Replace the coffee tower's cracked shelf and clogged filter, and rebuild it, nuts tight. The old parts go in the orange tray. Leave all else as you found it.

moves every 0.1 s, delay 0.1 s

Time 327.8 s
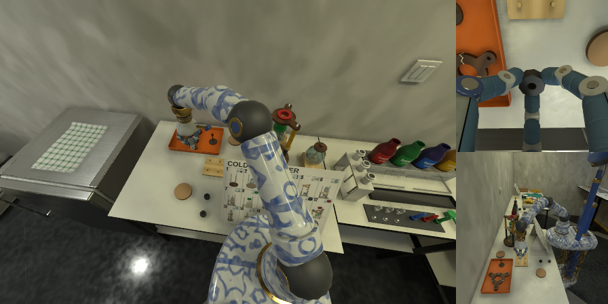C553 R460650374500600500437500422021t500482646i516510646m484510646e514565316 E508553

R531457508500499500500
R534460508
R538463509
R540466510
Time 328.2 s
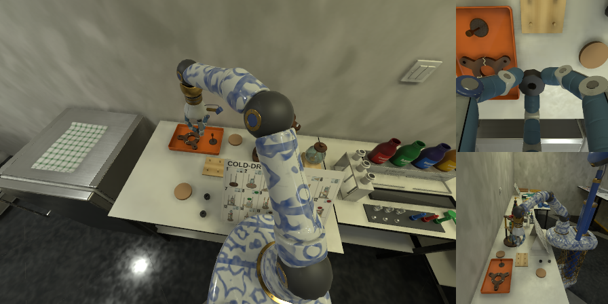C553 R473631377500600500438500422021t500482646i516510646m484509646e522557312 E508553

R543469511
R544472511500499500500
R546475511
R548478512
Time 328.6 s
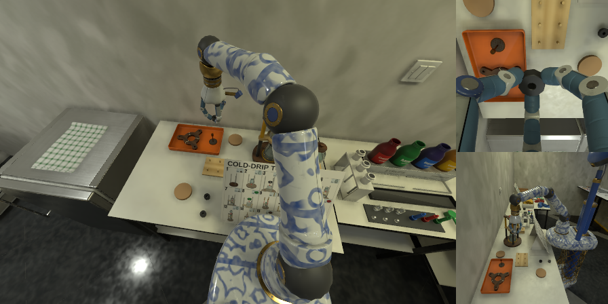C553 R490618381499600500438500421021t500482646i516510646m484509646e531552310 E508553

R549481512499499499500
R549484512
R550486512i481487488m519486487
R551489513
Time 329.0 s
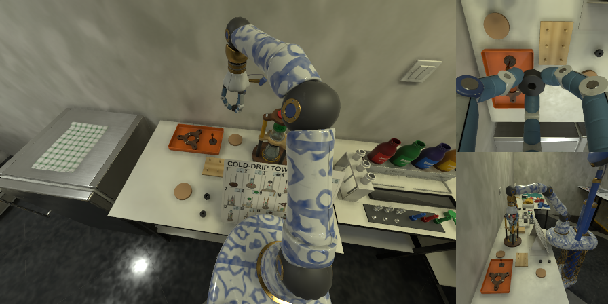C553 R508610386500600499439499421021t500482646i516510646m484509646e539551310 E508553

R552491513
R552494513500499500500
R553496513
R552498513
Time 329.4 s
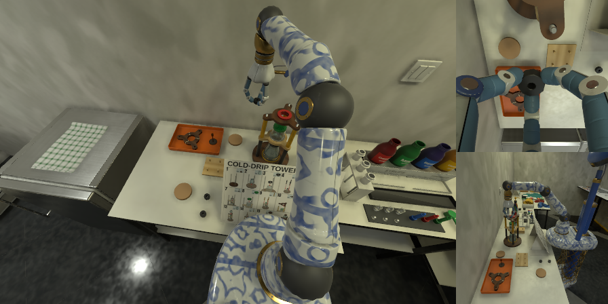C553 R530606391500600499439499420021t500481646i516509646m484509646e547554312 E508553

R552500513
R551502513
R547505512501499499500
R539508510
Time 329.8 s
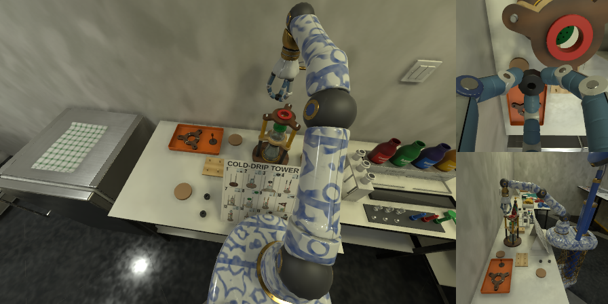C553 R552605397499600499440499420021t500481646i516509646m484509646e554561318 E508553

R526508506
R515507504
R506504502
hold
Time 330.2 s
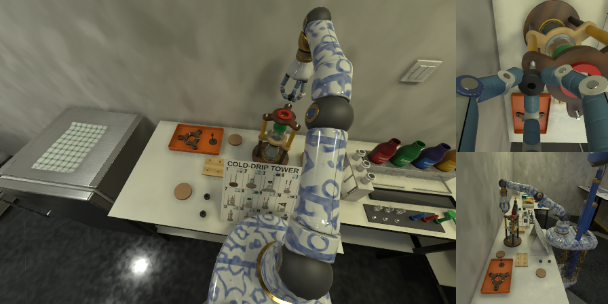C553 R567608400500600500441500419021t500481646i516509646m484509646e558567322 E508553

R500499500
hold
hold
R500500499500499500500
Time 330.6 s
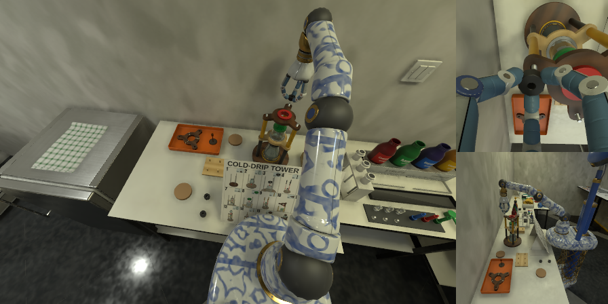C553 R568609401500600500441500419021t500481646i516509646m484509646e558568322 E508553

R499501498500494500500
R499502497500490500500
R500503498500493500500
R501505499i481486488m518485488
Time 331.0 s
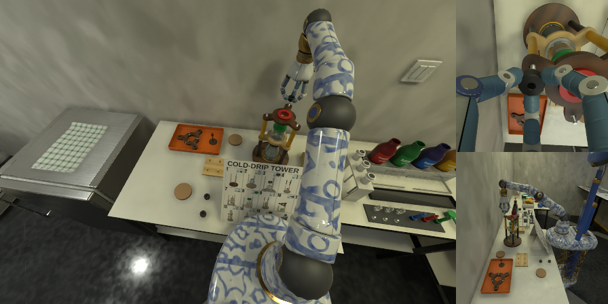C553 R567609400500600500447500415021t500481646i516509646m484509646e559566321 E508553

R500505500
R500504500
R500503499
R500503500
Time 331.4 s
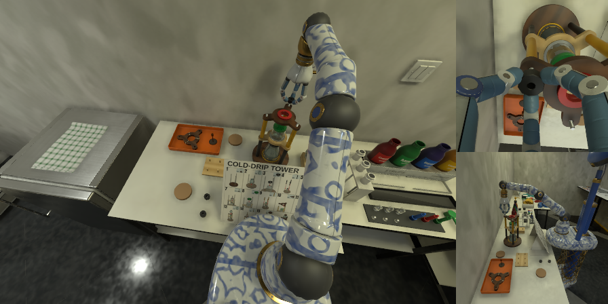C553 R568611400500600500449500414022t500481647i516509646m483508646e560565320 E508553

R500504500
R500505500
R500505500
R500504500
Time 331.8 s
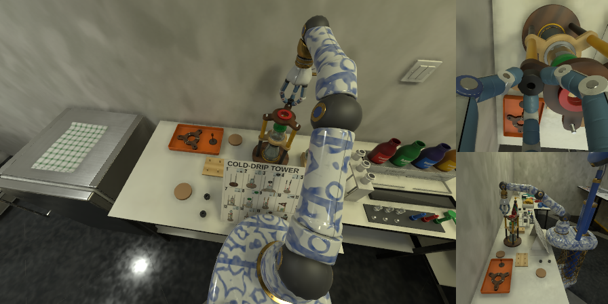C553 R567613400500600500449500414022t500481647i516509646m483508646e560564319 E508553

R500503500
hold
hold
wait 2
R500501500
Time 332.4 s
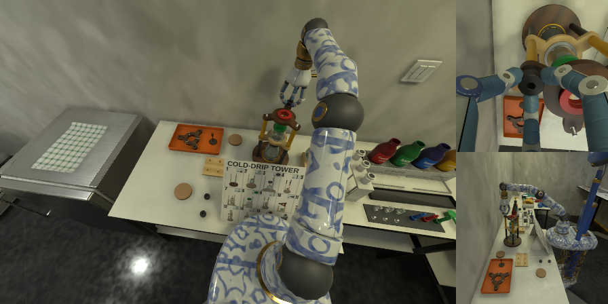C553 R567614400500600500449500414022t500481646i516509646m483508646e560564319 E508553

R500502500
R500503500i482486489m519486488
R500500500
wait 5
R500500500500502500500
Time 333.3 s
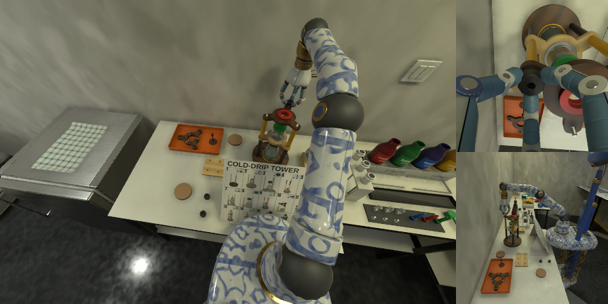C553 R567614400500600500449500414022t500481647i517509646m483508646e560564319 E508553

R501500500500520500500
R501501500500541500500
R501501501500552500500
R501501501500555500500
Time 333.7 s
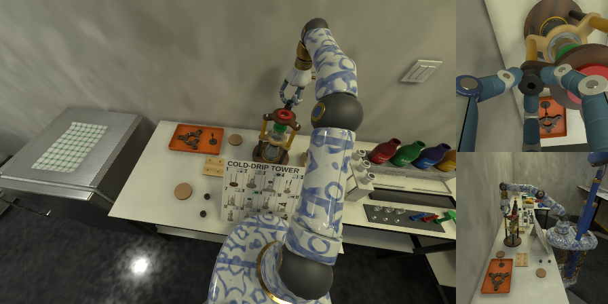C553 R568614400500600500426500432022t500481647i517508646m484509646e560563319 E508553

R501501500500555501500
R501501500500556501500
R501501500499555500500
R501501500499555500500
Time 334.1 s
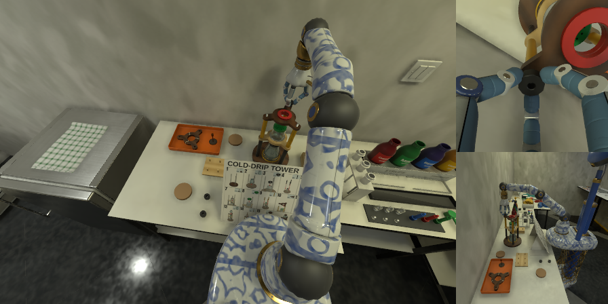C553 R567614400500600500401500515022t500481646i517508646m484509646e558563319 E508553

R502501500500556500500
R502501500500556500500
R502501500500555500500t500519490m517485488
R501501499500555500500
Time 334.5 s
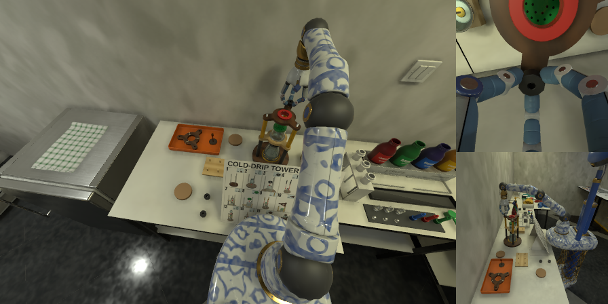C553 R568614400500600500443500582022t500481646i517508646m484509646e556564320 E508553

R501501499500555500500
R501501499500556500500
R501501499500556500500
R501501499500556500500
